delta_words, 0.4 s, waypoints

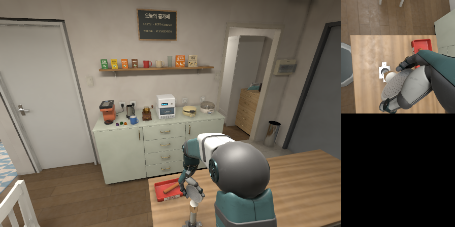R 107 612 489, 50 80 -34, -66 60 45, 78, tips 16 -1 124, 21 90 126, 4 96 125. Base. Camera 856, 0 39 92, 100 0 0

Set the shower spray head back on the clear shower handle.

R left 4 down 1 away 5 cw 40 close 15t500504500i500499500m500496500 B500500500
